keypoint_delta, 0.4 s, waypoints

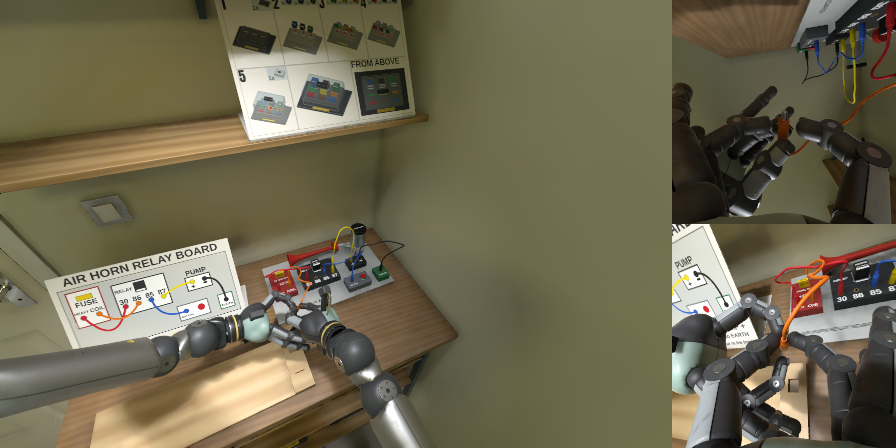R -94 619 400, -56 44 70, 83 30 47, 5, tips 0 -12 144, 23 88 141, 0 11 147, -23 87 141. L -102 642 407, 83 29 47, -42 -24 88, 22, tips 0 20 128, 23 -89 139, 0 -19 130, -23 -89 139. Base. Camera 791, 0 64 77, 100 0 0

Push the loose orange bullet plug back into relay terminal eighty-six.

R500500500505502503496498497t500508497i500499500m500485494r500493503 L492498495502501496498499504t500500501i500487491m500500501r500487490 B500500500
